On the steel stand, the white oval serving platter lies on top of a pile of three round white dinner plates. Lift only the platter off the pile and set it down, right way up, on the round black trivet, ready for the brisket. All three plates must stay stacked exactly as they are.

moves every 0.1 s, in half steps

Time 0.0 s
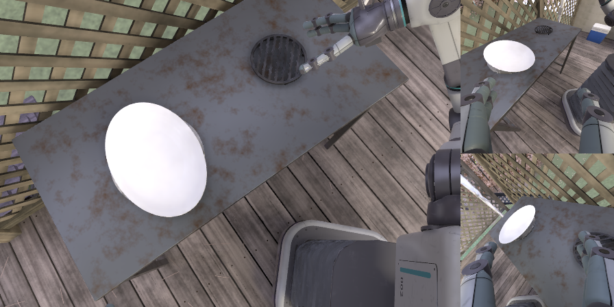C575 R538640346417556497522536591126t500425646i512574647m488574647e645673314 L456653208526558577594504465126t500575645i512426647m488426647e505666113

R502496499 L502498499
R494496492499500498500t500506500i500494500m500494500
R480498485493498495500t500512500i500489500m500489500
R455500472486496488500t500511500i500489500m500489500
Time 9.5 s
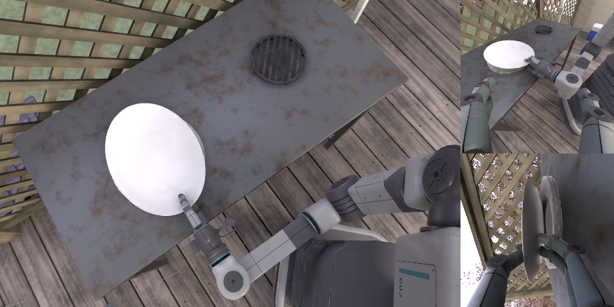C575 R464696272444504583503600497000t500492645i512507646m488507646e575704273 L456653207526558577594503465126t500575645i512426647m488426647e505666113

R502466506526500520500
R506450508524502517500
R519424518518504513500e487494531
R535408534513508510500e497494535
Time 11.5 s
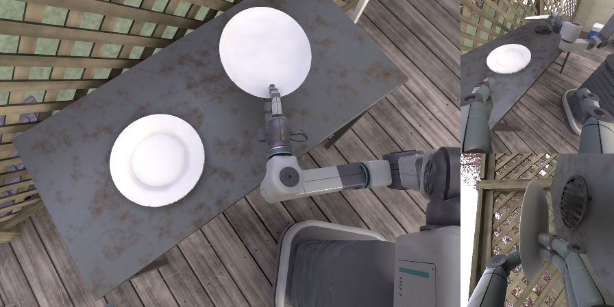C575 R524675340495510599501600490000t500491645i512508646m488508646e613701292 L456653208526558577594503465126t500575645i512426647m488426647e505666113

R554506574493514501500
R543504557496512501500
R530502540498508501500
R519498523e509492511
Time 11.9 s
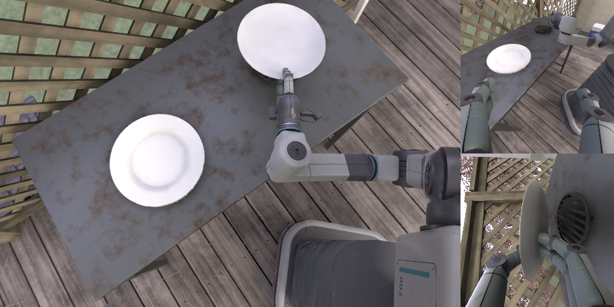C575 R532677351503517598500598483000t500492645i512508646m488508646e618700292 L456653208526558577594503465126t500575645i512426647m488426647e505666113

R510496510506502501500e504494512
Re500496510
R502494499508502501500
R500494497510500500500
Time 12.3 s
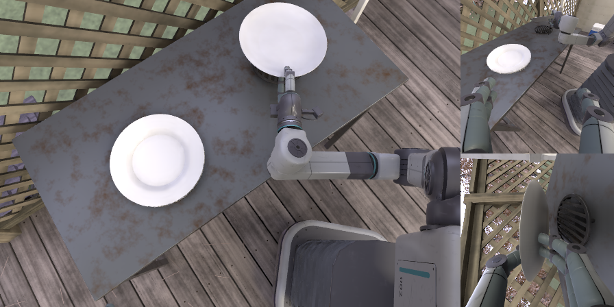C575 R532677352504517598499599483000t500492645i512508646m488508646e619699293 L456653208526558577594503465126t500575645i512426647m488426647e505666113

R500494497510500500500
R503494498510500500500t500530479m500477489
hold
R502494499
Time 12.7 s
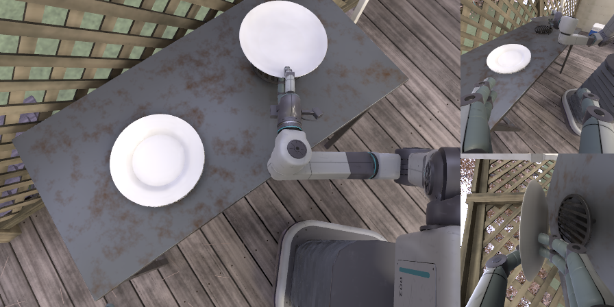C575 R532677352504516599500599484000t500492645i512508646m488508646e619699293 L456653208526558577594503465126t500575645i512426647m488426647e505666113

R502502499508500501500
R502512499
R503524498
R503528498
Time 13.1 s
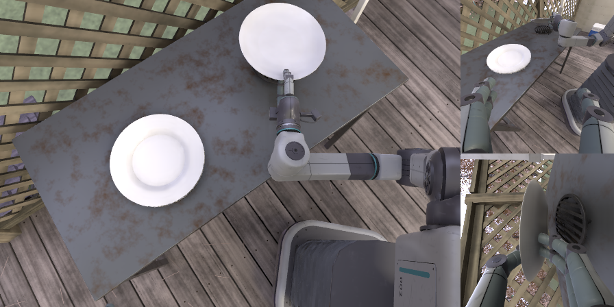C575 R532682352504515599500599485000t500492645i512508646m488508646e620699293 L456653208526558577594503465126t500575645i512426647m488426647e505666113

R502530496504500499500
R501528494500500500500
R501526489496500501500
R502528486491500502500
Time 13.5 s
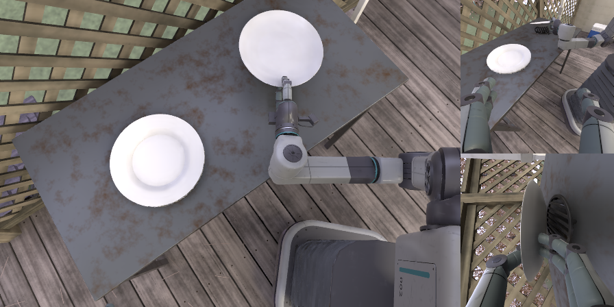C575 R532689350504520598499598480000t500492645i512507646m488507646e622699290 L456653208526558577594503465126t500575645i512426647m488426647e505666113

R502528486487500500500
R501530489484500500500
R501532492483500501500
R501532492481500502500
